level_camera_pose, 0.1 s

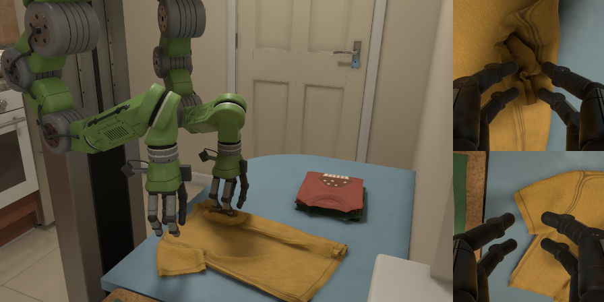R -119 458 753, 4 100 -2, 14 2 99, 29, tips 18 -23 147, 18 23 146, -18 23 147, -18 -23 146. L 8 525 961, 0 100 0, 55 0 84, 25, tips 18 21 146, 18 -20 146, -18 -19 147, -18 19 146. Base. Camera 574, 0 36 93, 100 0 0
R470615438504600498514502599029t500500500i500500500m500500500r500500500 L502631490500600500555500584025t500500500i500500500m500500500r500500500 B500500500

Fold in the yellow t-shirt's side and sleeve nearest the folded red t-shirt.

Rr500501500 L502631490500600500555500584029t500502500i500498500m500497500r500503500
